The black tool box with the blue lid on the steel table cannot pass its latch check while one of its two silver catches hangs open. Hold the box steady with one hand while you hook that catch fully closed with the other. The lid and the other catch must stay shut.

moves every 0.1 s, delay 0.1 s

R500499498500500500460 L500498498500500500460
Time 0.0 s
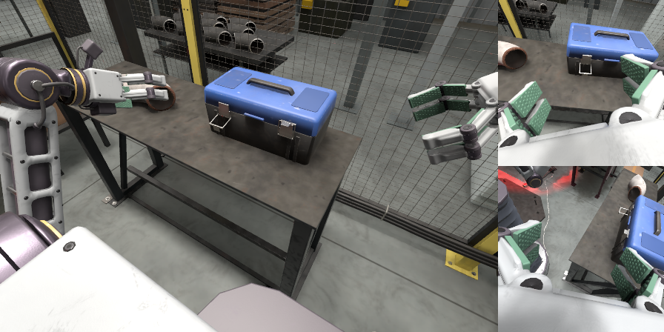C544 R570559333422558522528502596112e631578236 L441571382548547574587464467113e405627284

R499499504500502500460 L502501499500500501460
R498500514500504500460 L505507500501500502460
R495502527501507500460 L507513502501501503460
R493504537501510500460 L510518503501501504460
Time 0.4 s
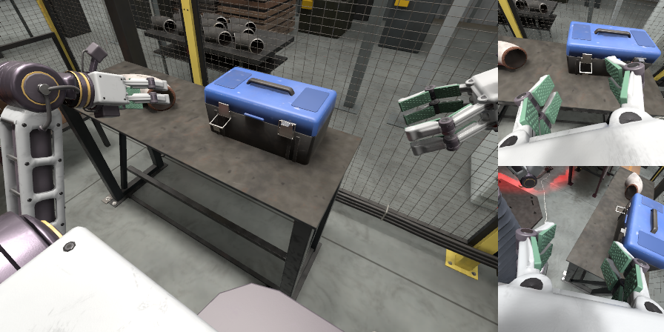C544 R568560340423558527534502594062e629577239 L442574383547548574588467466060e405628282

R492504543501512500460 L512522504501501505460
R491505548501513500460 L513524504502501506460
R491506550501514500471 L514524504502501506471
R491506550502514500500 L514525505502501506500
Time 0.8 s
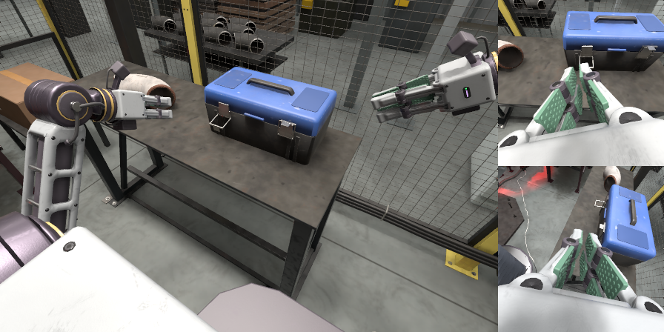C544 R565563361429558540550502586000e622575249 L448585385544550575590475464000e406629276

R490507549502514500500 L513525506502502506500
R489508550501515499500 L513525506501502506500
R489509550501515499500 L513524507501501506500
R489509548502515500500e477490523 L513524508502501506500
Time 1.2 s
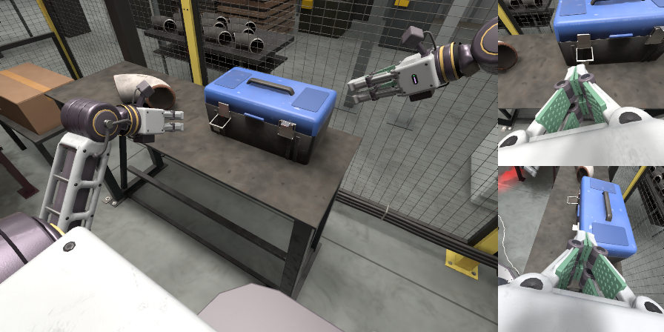C544 R560567383438558554567502575000e613572260 L454597389541553575591484462000e406630272

R488511548502515500500 L513524509502501507500
R488513547502515500500 L513523509502501506500
R487515543502514499500 L512522510501501506500
R487515538502512499500 L510519510501501505500
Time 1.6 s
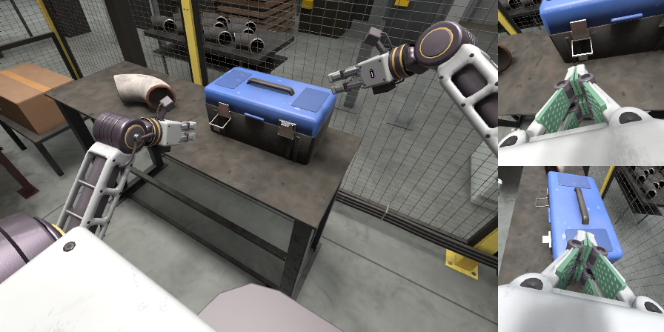C544 R554574406452557567581501558000e600568270 L460609394536555575592494460000e406630271

R487515530502511500500 L509515509502501504500
R489516520501509500500 L507512507501501504500
R492513512501507500500 L506507505501501503500
R494509507501505500500 L504504503
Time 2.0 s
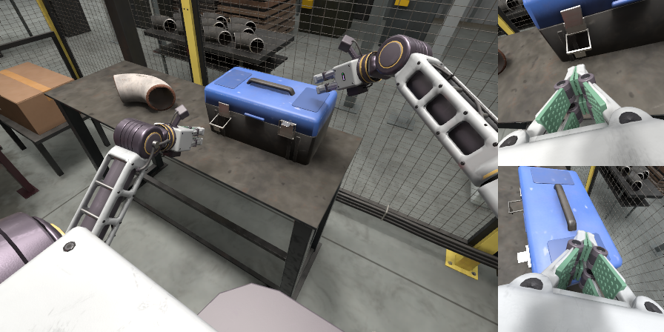C544 R549581415459556572587501549000e591567275 L463614398535555576591499459000e406630273

R496505502501503500500 L502502501500500501500
hold
R500499498
hold
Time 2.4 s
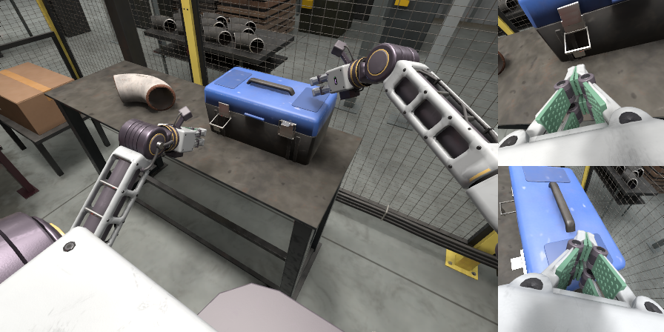C544 R549582416461556573588500547000e590568276 L463615398534556576591500459000e406630274

hold
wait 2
R500496496 L500497498
L500496498
hold
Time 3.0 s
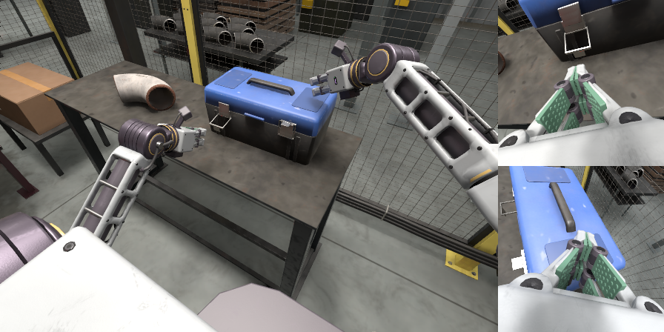C544 R549582415461556573588500547000e590568275 L463614398534556576591500459000e406630274

hold
hold
R497500500 L504507505
R493503502 L508517511
R490507504 L511523517
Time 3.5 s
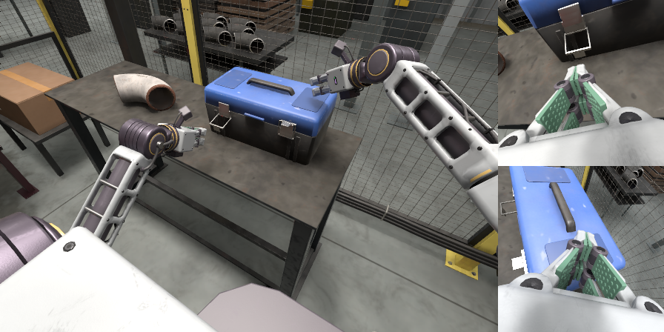C544 R548582416461556573588500547000e589568276 L464617400534556576591500459000e407630275

R490510503500500499500 L513524521501501500500
R494511501 L513522522
R496510500 L512517520
R499508499 L509511516
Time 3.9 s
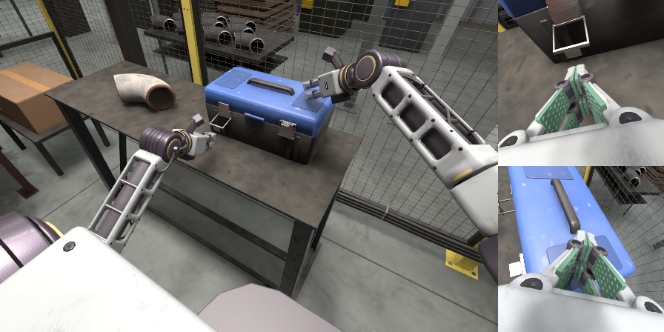C544 R544588418461556573588500547000e585569277 L470628411535555576591500458000e411631281

R500505498 L506507511
R500504497e498498501 L503502505
hold
hold
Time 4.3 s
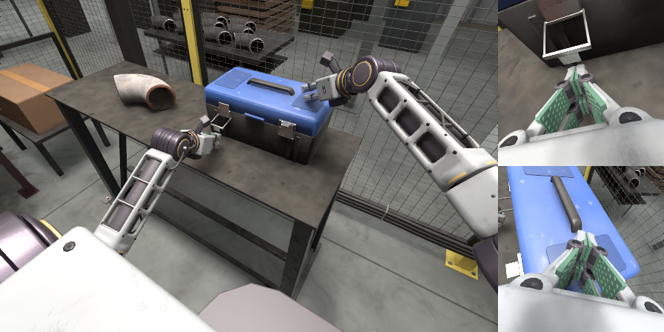C544 R544589418461555574588499547000e585569277 L472631414535555576591500458000e413631284

hold
L500493499500499500500
L499486498
L498479497
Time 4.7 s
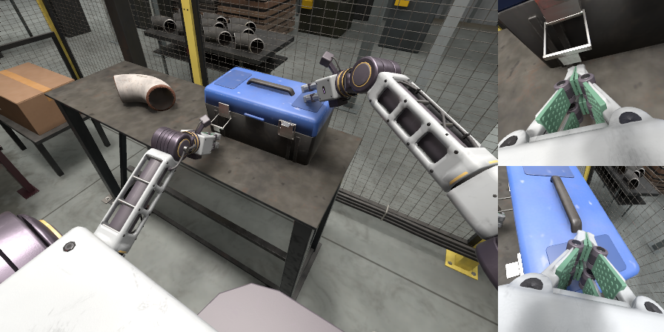C544 R544589418461555574588499547000e585569277 L471628414534555576591500459000e413631284

L498475497e501499509
L500471500
L503473503
L505474507
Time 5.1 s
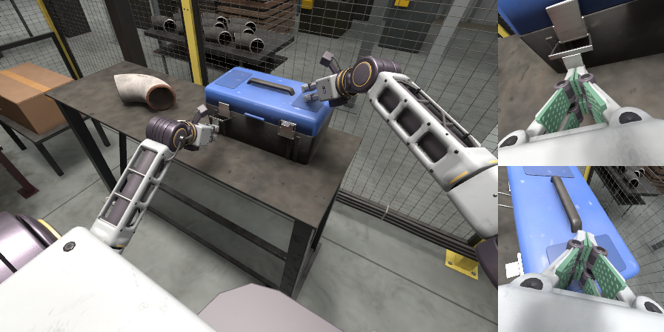C544 R544589418461555574588499547000e585569277 L471617414534555576591500459000e413630289

L506478510
L507482511
L507486511
L506491509
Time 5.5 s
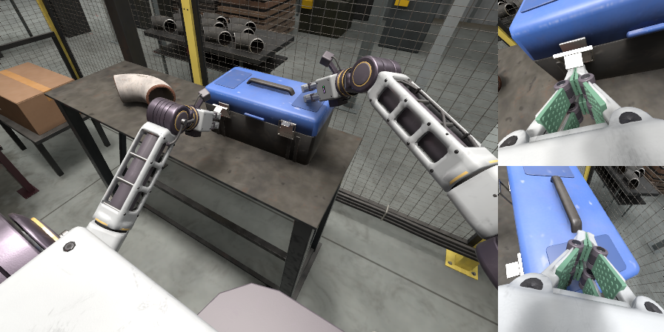C544 R544589418461555574588499547000e585569277 L474610419534555576591500459000e415628297

L504494506
hold
hold
L500498499
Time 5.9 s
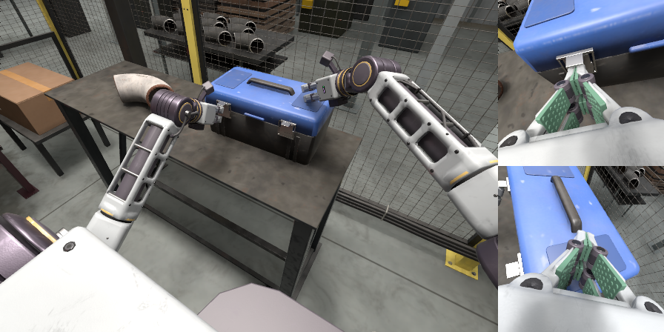C544 R544589418461555574588499547000e585569277 L475609421534555576591500459000e416627299

hold
R500503498 L500498498
R500496497 L497498493
R500487497 L493497487500500500540
R500473494 L489494479500500500540
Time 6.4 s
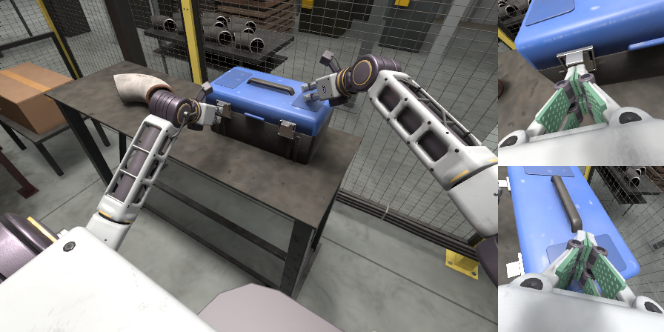C544 R544587418461556573588500547000e585568277 L473609418534555576591500459000e414627296

R501464490500500500540 L487491474500500500540
R502462485500500500540 L485487471500500500540
R501464481500500500540 L485485471500500500540e493502483
R501472480500500500540 L487485476500500500540
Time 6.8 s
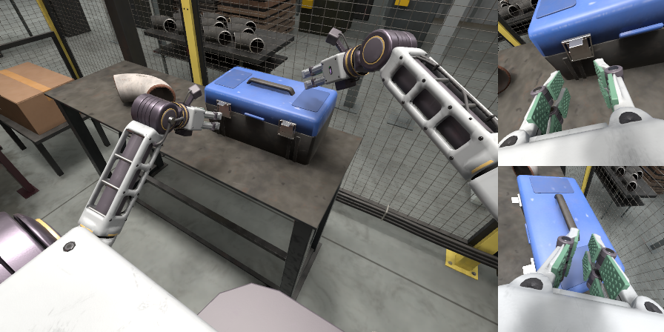C544 R544570411462556573588499547049e592564275 L466604405534555576591500459075e410629288

R500479481500500500540e509504495 L491486482500500500540
R499483481500500500540e498520498 L492487485499500500528
R499486481500499501540e491529499 L493487486
R501489483500500501525e489527499 L493487487
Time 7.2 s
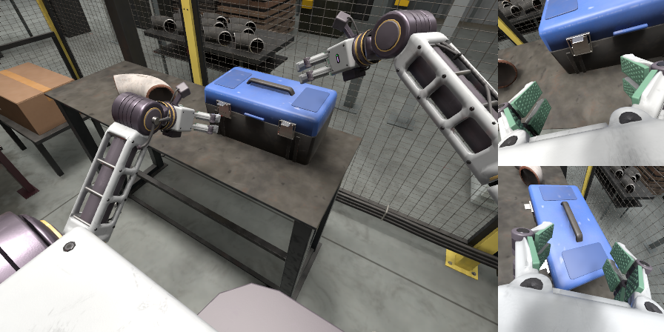C544 R544564405461556573588500547106e594571273 L463599400534555576591500459112e408629284

R501492486500500500500e490519500 L495490490
R500494490e492511501 L497492493
hold
R500498498
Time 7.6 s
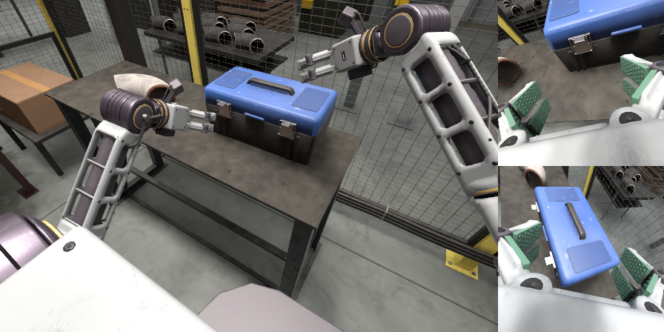C544 R545562401462556573588500547112e592577273 L461597397534556576591500459112e407628284

hold
hold
hold
hold
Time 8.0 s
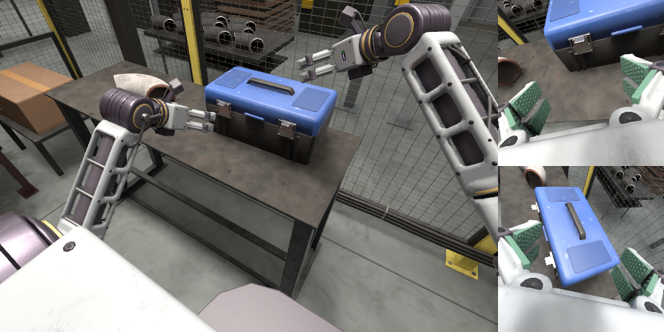C544 R545562401461556573588500547112e592577273 L461597397534556576591500459112e407628284

hold
hold
hold
hold
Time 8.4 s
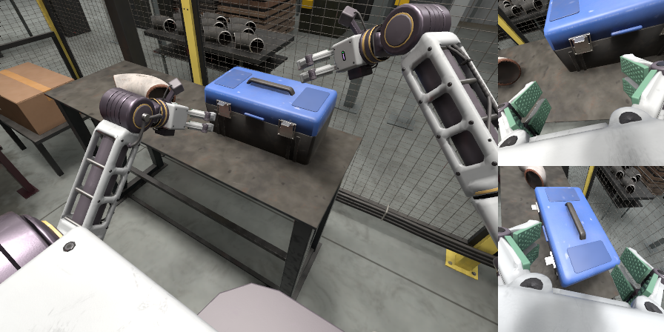C544 R545562401461556573588500547112e592577273 L461597397534556576591500459112e407628284

done
